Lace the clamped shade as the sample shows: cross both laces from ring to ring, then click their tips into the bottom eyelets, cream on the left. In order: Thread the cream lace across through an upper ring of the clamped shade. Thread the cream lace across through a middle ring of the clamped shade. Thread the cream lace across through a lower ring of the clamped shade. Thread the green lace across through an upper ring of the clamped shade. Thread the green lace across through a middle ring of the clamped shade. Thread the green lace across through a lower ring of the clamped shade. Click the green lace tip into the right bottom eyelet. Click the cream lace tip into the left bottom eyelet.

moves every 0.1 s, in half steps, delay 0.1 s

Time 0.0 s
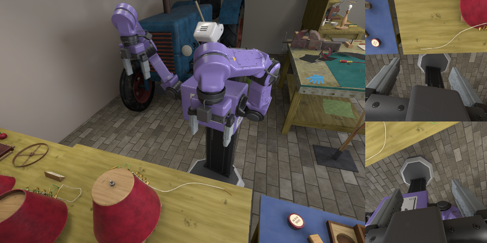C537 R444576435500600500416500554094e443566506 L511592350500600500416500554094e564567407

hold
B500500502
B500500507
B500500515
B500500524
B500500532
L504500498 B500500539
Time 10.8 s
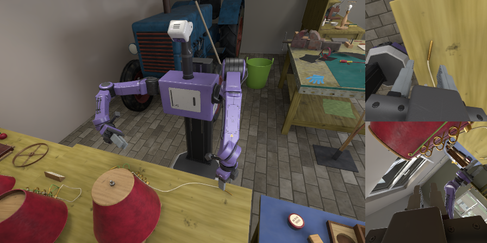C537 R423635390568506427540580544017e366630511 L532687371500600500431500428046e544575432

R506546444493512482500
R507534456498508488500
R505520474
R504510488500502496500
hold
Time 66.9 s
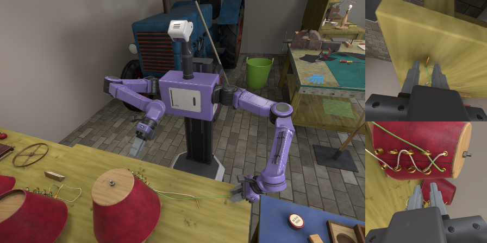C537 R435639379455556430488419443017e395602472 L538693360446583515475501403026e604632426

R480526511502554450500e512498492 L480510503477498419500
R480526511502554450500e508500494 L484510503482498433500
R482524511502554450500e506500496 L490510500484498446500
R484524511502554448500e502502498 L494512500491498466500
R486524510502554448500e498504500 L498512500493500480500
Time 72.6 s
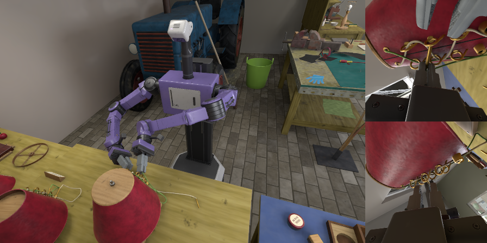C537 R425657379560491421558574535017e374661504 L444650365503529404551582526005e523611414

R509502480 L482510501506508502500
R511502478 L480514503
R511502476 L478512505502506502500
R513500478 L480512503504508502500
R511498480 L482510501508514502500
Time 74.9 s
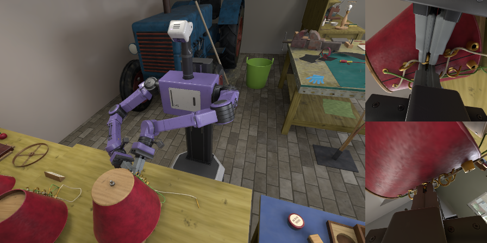C537 R431657370560491421557574535005e378661495 L436655365475544414555580525005e532612410

L500498500
hold
R496502502
R490504506 L500498502
R478510515502500500500 L500498504
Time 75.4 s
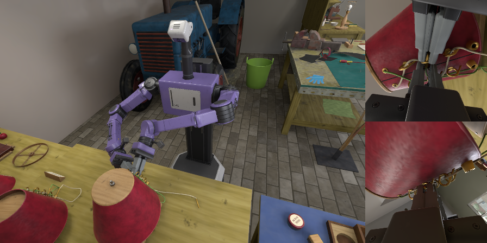C537 R430657370560491421558574535005e378661495 L436655365475544414555580525012e532612410

R467516523506500498500 L500496506
R455522534514498498500
R442526546526494497500
R430528558538492497500e460436553
R418532569550490494500
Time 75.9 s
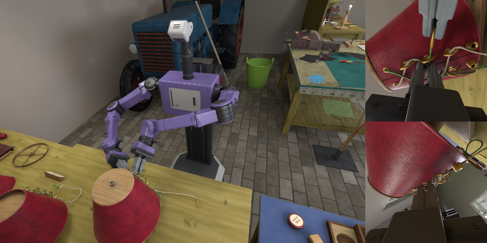C537 R421661376561498421558569543005e374658501 L436654365475544414555580525012e532612410

R413534577556490494500
R409534581558488494500 L500500502
R411536581556488494500
R411538579552490494500
R412540575544492495500
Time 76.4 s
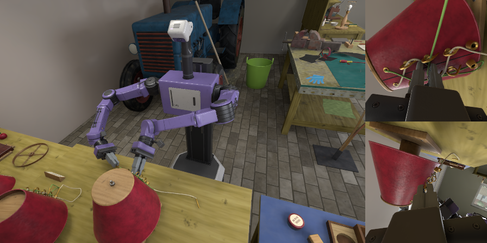C537 R403668393568525431556543570005e367642513 L436654365475544414555580525012e532611410

R414540573536492497500e497490532
R418540571530494497500
R418542569526494497500
R418542569524494497500
R418542569524494497500
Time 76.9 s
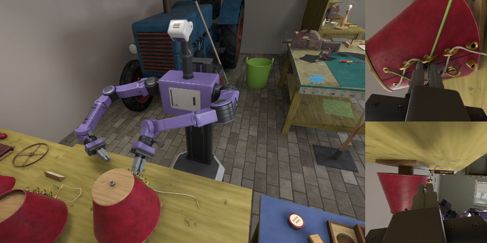C537 R386676407571538441554524580005e366639520 L436654365475544414555580525012e532611410

R418542569524494499500
R420542569524496499500
R424540565522496497500 L502498506
R432538558522496497500 L504492514
R449534544518496497500 L511484528e512492500
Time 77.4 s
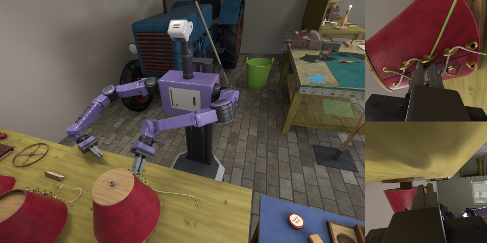C537 R367686423574546451552507585005e366638521 L437654366475544414555580525012e532611410

R475530525514496500500 L517474537e518488499
R500524502 L527468543500500500505
R521520483 L534462547
R529516477 L536462545
R531512477 L531468539
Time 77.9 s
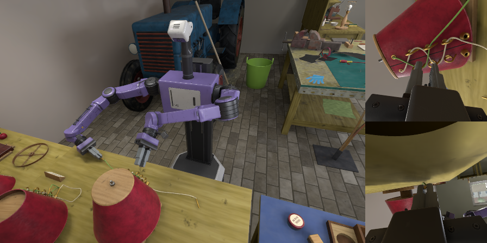C537 R364692426575549457550500587005e366640517 L441648374475544414555580525017e536608411

R521508483 L523476525
L512486514
R504500496500500500521
hold
R500500500
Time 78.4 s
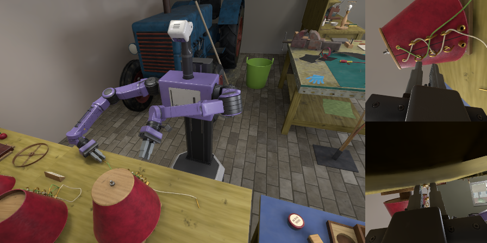C537 R367693423575550457550500587026e366641516 L445644379475544414555580525017e539603411

L500500500
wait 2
R504496498508500514500 L504502498506490506500
R508494498517500529500e496484512 L508506496512480514500e494508498
R514494494528498549500 L514508494523466523500
R516498493534496561500 L520512491527458529500
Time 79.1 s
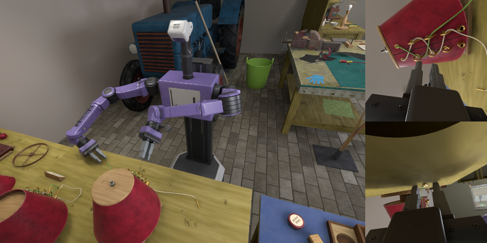C537 R368693423574553458550500587026e366639517 L445645378477545414553580528017e539603412

R518504491538496571500 L522514491531450535500
R518508489541496575500 L522516491533448537500
R518512489541496577500 L522514491535446537500e490500502
R516510489538496573500e510474440 L522514491535446537500e494504500
R514510492532498563500 L520516491535446537500e496504500
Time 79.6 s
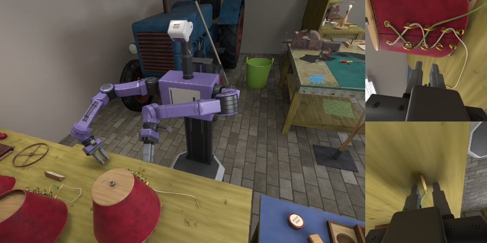C537 R372694421535592482547500588026e366632513 L450648377494561421515578560017e536603412

R510510494526498549500 L520516493535446537500e500500500
R506512498517500531500 L518514495535446537500e504500498
R502512500509500518500 L516512495535446537500e508500498
L516514495535446537500e512506496
R500506500500498502474 L514514496533446537500e516506495
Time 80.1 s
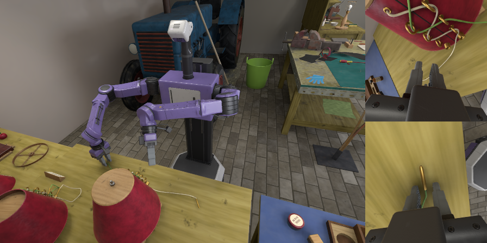C537 R374696420501600500546500589025e368628503 L454651375503580440466557575017e536604412

L514514496533446537500e520506493
L512514494533446537500e524508491
L512514494535446537500e528512489
L510512494535446539500e532514489
L510512494535446539500e536516489
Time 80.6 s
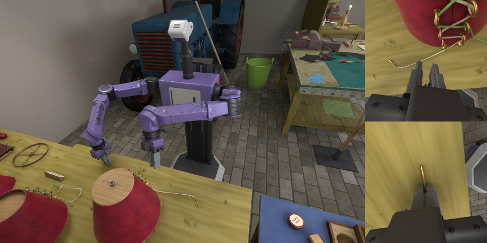C537 R374696420500600500546500589005e368628503 L457654374498593463426523562017e540605410

L510510494535446539500e538516489
L508512494535448539500e544520489
R500504498 L506512494535452539500e548526488
R502494498500496500500 L502514496537458543500
R506482496500488500500 L496516498538464549500
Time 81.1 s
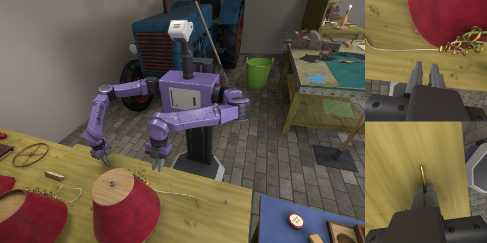C537 R374696420500600500546500589005e368628503 L459656373480597484405485529017e549609408

R512464492500470500500 L492518502538470555500
R522450487500452502500 L492518504536476559500
R531444481498434504500 L492516506536478563500e578574497
R539446477498420508500e507490482 L492516504536480563500e578580503
R545452470496414514500e507494480 L492514502536480563500e570584510
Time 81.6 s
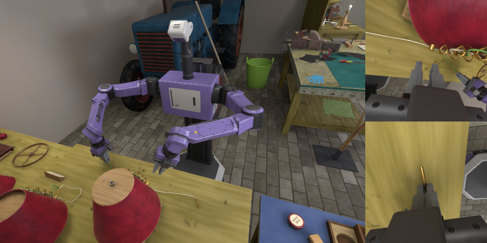C537 R377689418499600500522501598005e369626501 L457660373445583502417445498017e564620406

R549460466495412520500e509496476 L492512502536480563500e561584514
R551466462491414524500e509496478 L492512502536480563500e553584518
R555470460489414526500e509498478 L494512502536478563500e547586522
R557472460489414526500e507500480 L496512498534476561500e541590527
R559472460489414528500e507502482 L496510498532474559500e535594533
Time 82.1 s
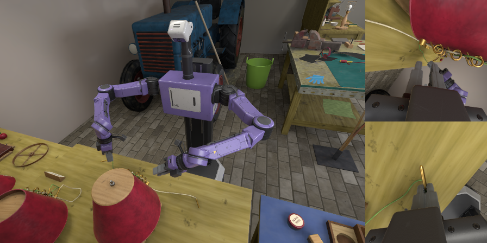C537 R387680411487599490458503591005e370625497 L456663374412547509452418468017e577638409

R559472460487414528500e507502482 L498510496530472555500e527596537
R559472460487414528500e507504484 L500512494528468551500e519596541
R561472460489414526500e505506484 L502512492528466547500e512598546
R559470460489416526500e507508484 L502512492525466543500e504602552
R559470460493418530500e509504478 L502510494521470535500e494596552
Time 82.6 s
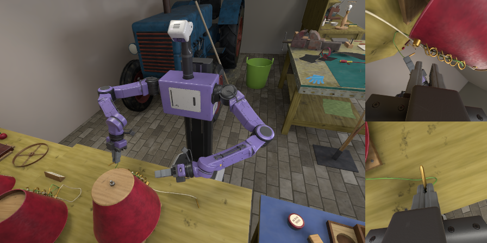C537 R400674402479593470411495546005e372625493 L456665372401508494496418443017e583658417

R557472462495422536500e515500471 L502510494515476528500e490584548
R551474464502432546500e525492457 L502504496509486518500e489554532
R547474466504442556500e532482449
R543474469508450566500e542476439 L500498500502498504500
R539472471508454570500e550472436
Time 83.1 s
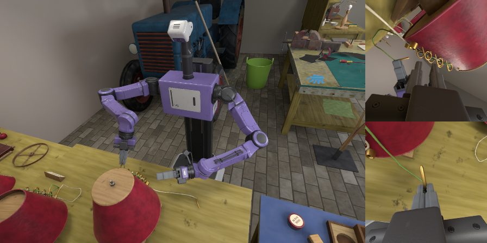C537 R412668394474586456406468493005e376625485 L456667371403491478521426436017e582673426

R539472473510458574500e554476436
R537470471510460574500e554478442
R539470471510460574500e554482446
R541468469510458574500
R543470469508458574500
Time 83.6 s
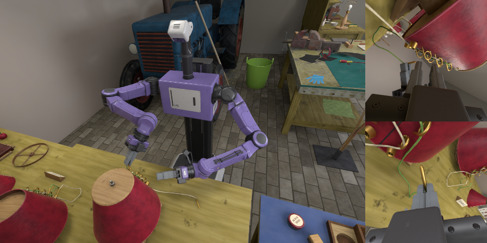C537 R420662387447568449443427463005e388620472 L456667371403491478522427436017e582673426

R543470469508460572500e549486464
R541478467508462566500e541494471
R537488465508468558500e539500473
R529502461506474546500e533504477
R521512461505480536500e529510479
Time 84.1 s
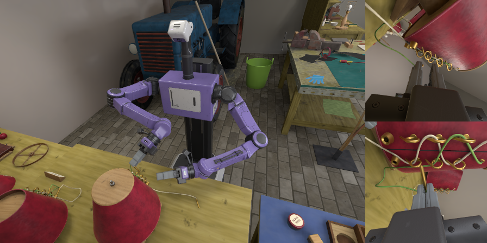C537 R429657380436541435499415448005e398617464 L456667371403491478522427436017e582673426

R515516465503484526500
R511516472503488518500
hold
R504504492
hold
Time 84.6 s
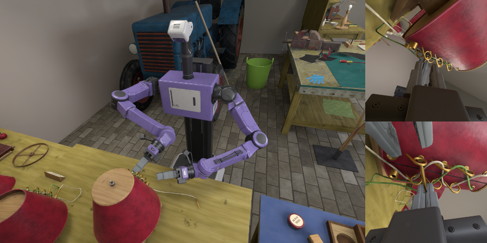C537 R433659373437530429521418447005e403619460 L456667371403491478522427436017e582673426

R500500500
hold
hold
hold
hold
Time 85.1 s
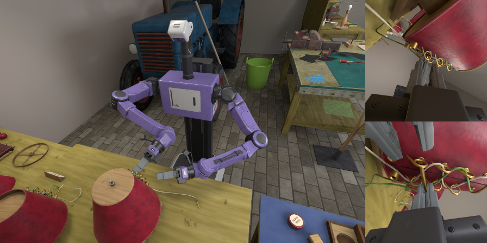C537 R433660373437529428522418447005e403619460 L456667371403491478522427436017e582673426

R502502496502496500500 L496500498
R506506494502494498500 L490502496
R510510490502492498500 L484502493
R514512490502492496500 L480502491
R518512487 L478502489498500500500
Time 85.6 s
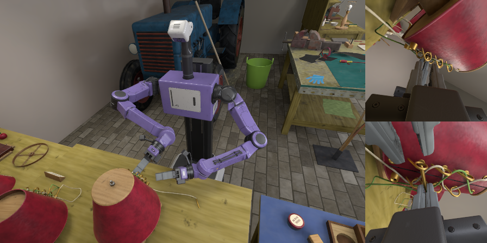C537 R434660372439531427523418447005e403619460 L455667371403491478522427436017e581673425

R520512487502494498500 L476502489
R518514487504490496500 L476502489
R514512488506484492500 L476498493
R508512488510478488500 L478496495
R504508488510472486500e459496525 L478496497
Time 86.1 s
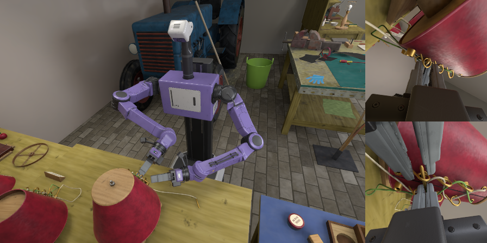C537 R438663369445534424524419446005e404619460 L450667368403490478522426436017e575674423

R502504494510472486500e457496527 L484496499
R502500496508474488500 L486494500
R502498498506484492500
hold
hold
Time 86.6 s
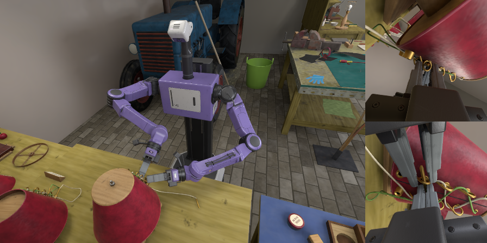C537 R438664368462543418526420446005e397618465 L446666368403491478522426436017e572673422

hold
L500500500500500500483
hold
hold
hold
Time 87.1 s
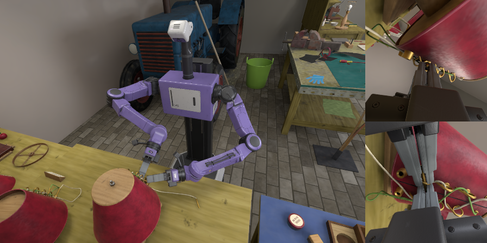C537 R438664368464544418526420445005e396618465 L446666368403491478522426436005e572673422

hold
hold
hold
R500500500500500500510
R500500500500500500507
hold
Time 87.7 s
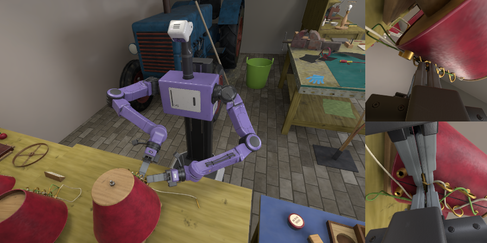C537 R438664368464544418527420446015e396618465 L446667368403491478522426436005e572673422

R500500500
L506500500
R500500502 L514504498
R502498504 L526510497502500500500
L540516495504500498500
